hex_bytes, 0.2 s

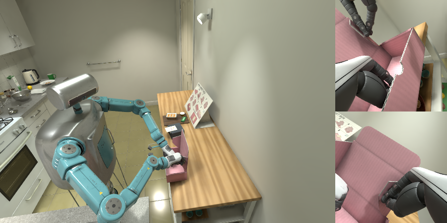R 27 782 686, 36 87 34, 85 -46 26, 0, tips 13 47 120, 23 46 124, 3 48 125. L -28 896 776, 9 99 -13, -78 15 61, 0, tips 15 -46 118, 24 -53 126, 3 -44 123. Base. Camera 911, -3 52 85, 100 6 0

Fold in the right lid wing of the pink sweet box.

73177C7999308DB78BFFF7ED7FC7F3800800800800800800800800800800800800FFF800800800800800800800800800800800800
